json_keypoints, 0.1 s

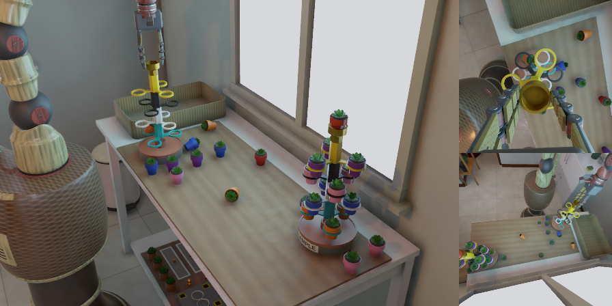R 498 -60 400, 0 0 -100, 80 -60 0, 50. Base. Camera -667 -1322 992, 68 53 -50, 61 -79 -2
{"arm": {"points": [498.6, -60.2, 520.1, 470.3, -39.1, 400.2, 526.3, -81.0, 400.0]}, "base": [0.0, 0.0, 0.000]}

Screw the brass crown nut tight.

{"arm": {"points": [498.6, -59.5, 520.7, 480.1, -35.3, 400.8, 516.3, -83.3, 400.6]}, "base": [0.1, 0.1, 0.000]}
